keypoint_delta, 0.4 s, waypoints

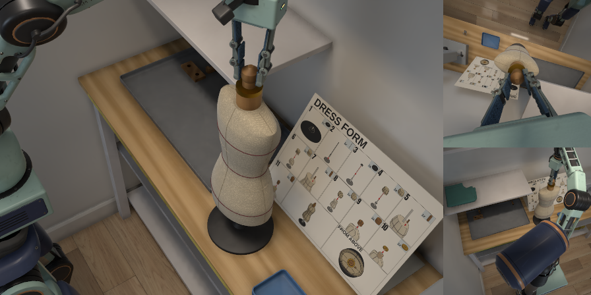R 58 648 758, 0 100 0, -90 0 43, 31. Base. Camera 1168, 1 75 66, 100 -1 0

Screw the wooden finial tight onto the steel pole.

R500500500515500493484500508 B500500500
